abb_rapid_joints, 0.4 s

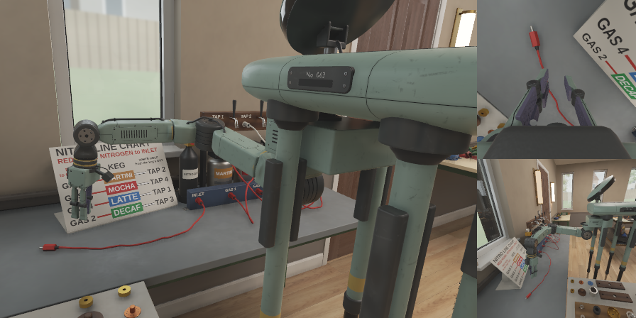R joints -6 102 -92 78 98 -84 30, 658 454 852, 7 10 -99, 81 -58 0, 29. Torso joints 601. Base. Camera -334 501 1271, 83 -50 -25, -50 -86 5
MoveAbsJ [-6.5,101.5,-92.4,78.4,98.4,-84.0,30.2], vmax, fine, tool0;
g_MoveTo 28.7;
Set_torso [600.5];
Set_base [0.0,0.0,0.0];

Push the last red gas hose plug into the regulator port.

MoveAbsJ [-20.0,97.5,-93.9,61.0,96.6,-82.5,15.7], vmax, fine, tool0;
Set_torso [599.4];
Set_base [-0.1,0.0,0.0];
